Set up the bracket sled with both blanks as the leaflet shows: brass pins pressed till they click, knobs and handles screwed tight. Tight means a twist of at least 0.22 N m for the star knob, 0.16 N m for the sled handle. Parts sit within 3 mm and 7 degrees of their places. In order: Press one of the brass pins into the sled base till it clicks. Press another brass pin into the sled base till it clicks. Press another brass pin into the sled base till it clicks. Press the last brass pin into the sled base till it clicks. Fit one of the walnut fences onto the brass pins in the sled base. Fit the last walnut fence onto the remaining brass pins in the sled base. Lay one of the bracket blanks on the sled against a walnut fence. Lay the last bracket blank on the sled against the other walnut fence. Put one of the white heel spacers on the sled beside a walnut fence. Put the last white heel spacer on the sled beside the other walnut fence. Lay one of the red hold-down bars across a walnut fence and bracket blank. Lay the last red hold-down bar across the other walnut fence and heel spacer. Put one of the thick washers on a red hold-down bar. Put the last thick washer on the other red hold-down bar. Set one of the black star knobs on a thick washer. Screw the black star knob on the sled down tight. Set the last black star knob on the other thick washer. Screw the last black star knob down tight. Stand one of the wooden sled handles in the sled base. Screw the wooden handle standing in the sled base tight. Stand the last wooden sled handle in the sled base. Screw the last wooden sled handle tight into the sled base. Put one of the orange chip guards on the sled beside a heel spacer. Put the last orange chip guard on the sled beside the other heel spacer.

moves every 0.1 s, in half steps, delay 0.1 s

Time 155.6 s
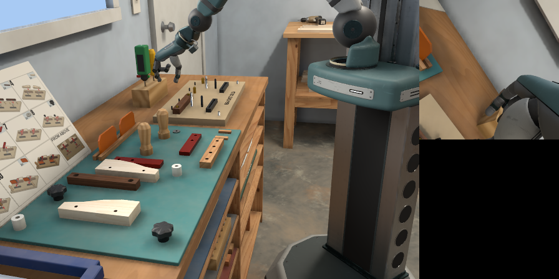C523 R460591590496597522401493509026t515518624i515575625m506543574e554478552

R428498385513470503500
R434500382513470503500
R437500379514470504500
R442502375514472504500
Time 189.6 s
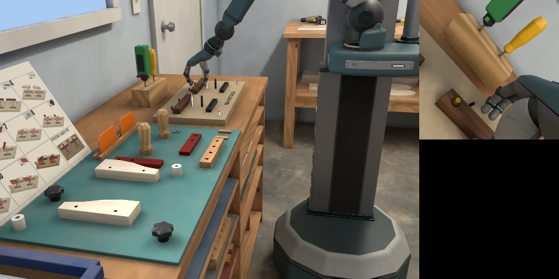C523 R485610652501599511402499520038t515520624i524573625m506573625e568491624

hold
hold
hold
Ri500502500m500499500
Rt500493502i498510502m499491496
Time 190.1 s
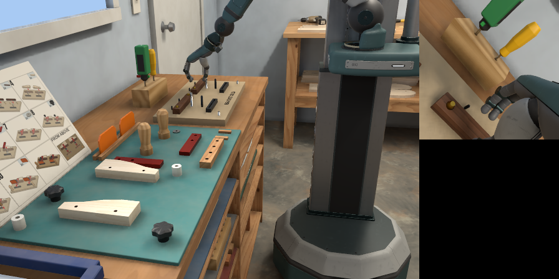C523 R485607652501599511402499520038t515520624i524573625m506573625e570489624

Rt500481502i496522502m499478480
Rt500473500i494525500m499472461
Rt501475497i495522496m500480456
Ri498512497m501492470
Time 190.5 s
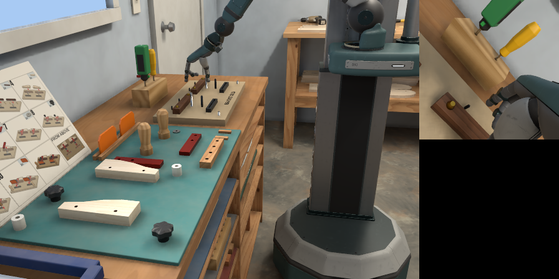C523 R485607652501599511402499520058t514499626i519597627m505547596e570489624

Ri497507498m501500487
Rm501500496
hold
hold
hold
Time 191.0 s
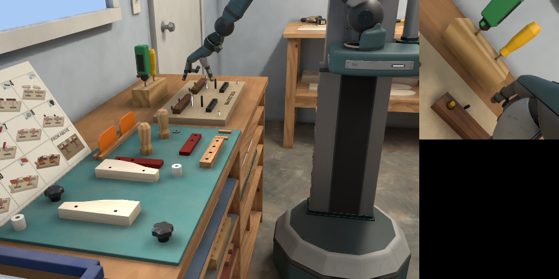C523 R485607652501599511402499520071t515488623i516604624m506544575e570489624

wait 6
R494496464502492499500t500510501i500494501
R486492427504482499500
R484490405504476501500
R487490396504474501500t499505500i499500499
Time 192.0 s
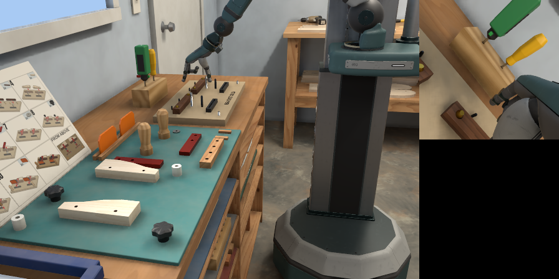C523 R484606645501599512401499514060t516495624i516597626m507543575e569489621

R490488391504474501500i499503498
R493488388504474501500t500502500
R497488387504474501500i500504498
R502488387502474501500i500504498
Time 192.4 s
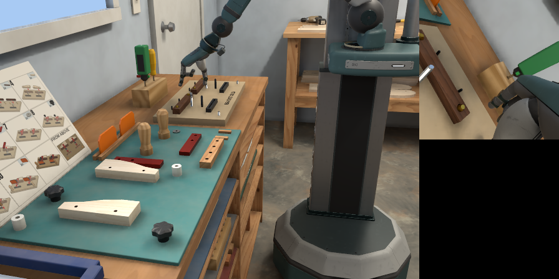C523 R481604625498599516400498497053t515500624i515593627m507543575e570486611

R507488386502474501500t500505501i500505499
R512490387504474501500t500515501i500495501m500500497
R516492387504472501500t500499500i500504498m499500500
R521492388505472503500
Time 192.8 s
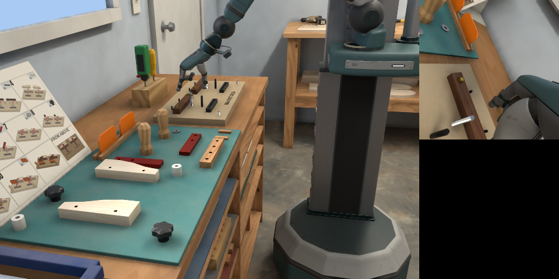C523 R482601598493598518403498474049t515505625i515594627m507543574e571484601

R525492389503474503500t500492499m500500501
R529494390503474503500
R534494391503474503500i500504498
R539496394502472501500t500501500i500505498
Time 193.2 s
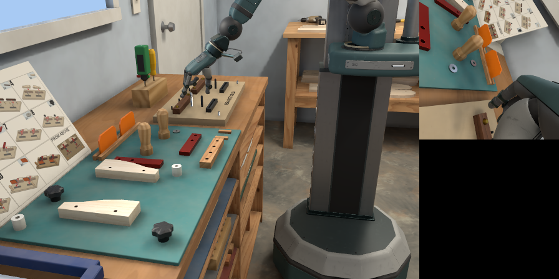C523 R487600575487597520411497454052t515501624i515593627m506543574e574482592

R543498394504472501500t500513501i500496501m500500498
R548498397503472503500t501525500i501483502m500500497
R552500398503472503500t501530498i501475501m500500497
R557500401503472503500t500489499i500509497m500500502
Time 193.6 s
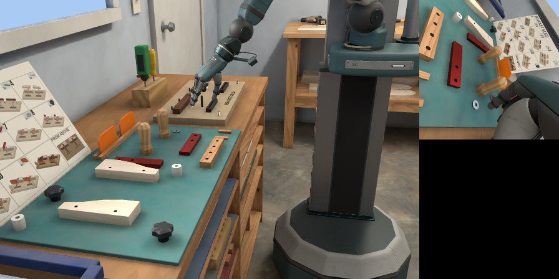C523 R495599553480596519423497437039t515511625i515588628m506543572e578480583

R560500404503472503500t499479500
R563500407503472503500t499497501i499500498m500500502
R568500408503472503500t500503499i500492498m500500501
R573500411501472504500t500494499i500502499
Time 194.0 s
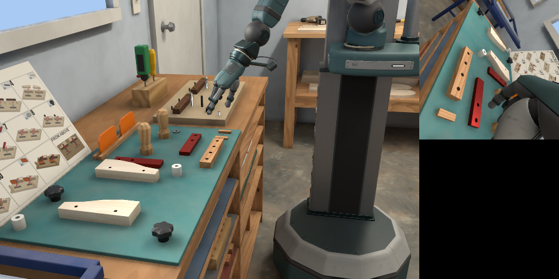C523 R507599533474595518438497421045t515507625i515591626m506543574e584479575

R576502414501472504500
R579500418501472504500
R582500423501472504500
R587502426503472503500
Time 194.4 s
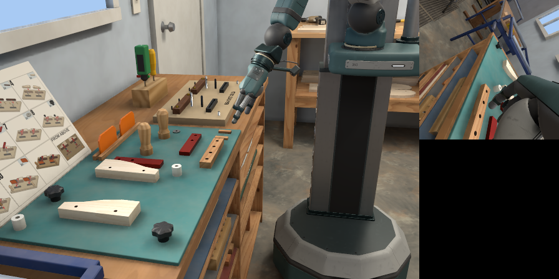C523 R523599514467593513456497410050t515502624i515592625m506543574e590478568

R588502430503470503500
R591502433502470506500
R597502438500472506500
R600502443501472504500
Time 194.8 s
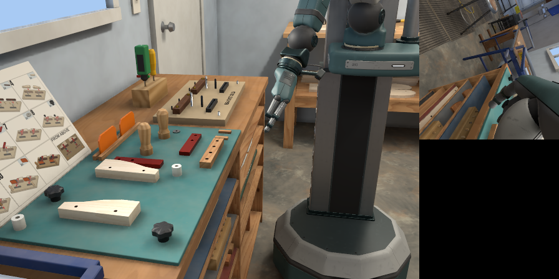C523 R541599499461592507477498403052t515501624i515593625m506543574e597477562

R601502447501470504500
R602502451502470506500
R604504456500470506500
R605504460499472504500
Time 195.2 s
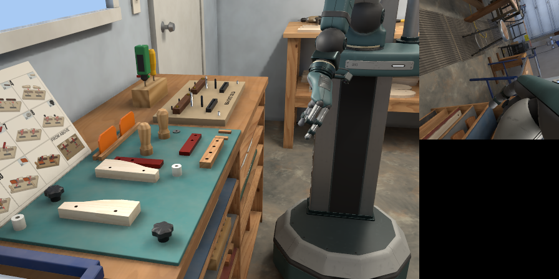C523 R562599487456590499500499400052t515501624i515593625m506543574e605477558

R609504465501472504500
R608504470501470504500
R600504478499472504500
R589504483499476504500
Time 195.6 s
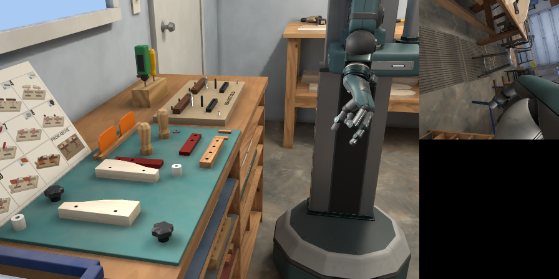C523 R584600479454588490522500402052t515501624i515593625m506543574e614476554

R571504488499482502500
R556504493501486502500
R532502495500492500500
R512500499
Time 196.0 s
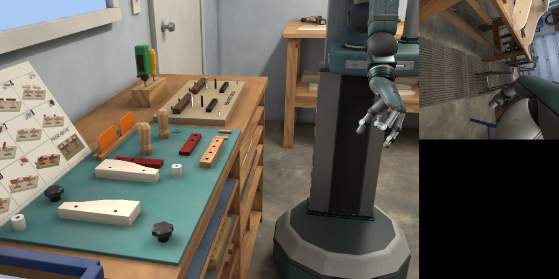C523 R599601476453587482536501407052t515501624i515593625m506543574e619476553

hold
hold
hold
B506500500
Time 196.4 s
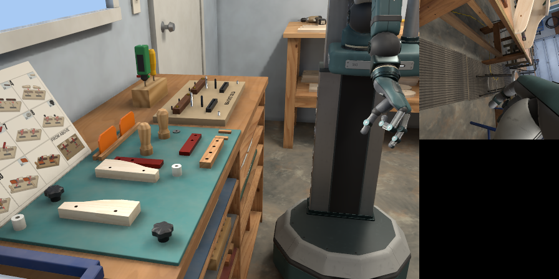C523 R601601476454587482537500407052t515501624i515593625m506543574e620476553

B518500499
R499502496 B530500498
B541500498
B550500497
